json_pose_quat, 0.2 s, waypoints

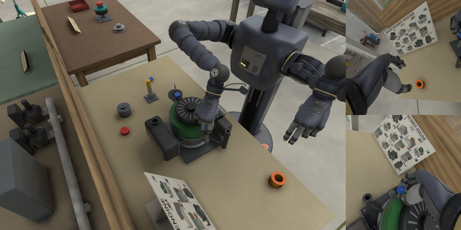R 530 123 956, 0 0 -100, 92 39 0, 19, tips 14 30 124, 25 63 125, 6 64 125, -9 41 57, -21 40 52. L 400 369 1073, 0 0 -100, -98 -22 0, 58, tips 15 -10 125, 24 -83 126, 6 -83 125, -10 -40 66, -22 -39 60. Base. Camera 932 451 1639, -37 -53 -76, -78 62 -4
{"right": {"position": [0.530, 0.123, 0.956], "rotation": [0.001, 0.550, 0.835, 0.002], "gripper": 0.019, "thumb": [0.014, 0.030, 0.124], "index": [0.025, 0.063, 0.125], "middle": [0.006, 0.064, 0.125], "ring": [-0.009, 0.041, 0.057], "little": [-0.021, 0.040, 0.052]}, "left": {"position": [0.400, 0.369, 1.073], "rotation": [0.001, -0.780, 0.626, 0.001], "gripper": 0.058, "thumb": [0.015, -0.010, 0.125], "index": [0.024, -0.083, 0.126], "middle": [0.006, -0.083, 0.125], "ring": [-0.010, -0.040, 0.066], "little": [-0.022, -0.039, 0.060]}, "base": [0.000, 0.000, 0.000]}

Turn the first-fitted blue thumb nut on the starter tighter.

{"right": {"position": [0.530, 0.126, 0.956], "rotation": [0.001, 0.669, 0.743, 0.002], "gripper": 0.003, "thumb": [0.020, 0.066, 0.107], "index": [0.022, 0.047, 0.119], "middle": [0.005, 0.046, 0.116], "ring": [-0.010, 0.041, 0.057], "little": [-0.021, 0.041, 0.051]}, "left": {"position": [0.400, 0.370, 1.072], "rotation": [0.001, -0.776, 0.631, 0.000], "thumb": [0.015, -0.010, 0.124], "middle": [0.006, -0.084, 0.125]}, "base": [0.000, 0.000, -0.001]}
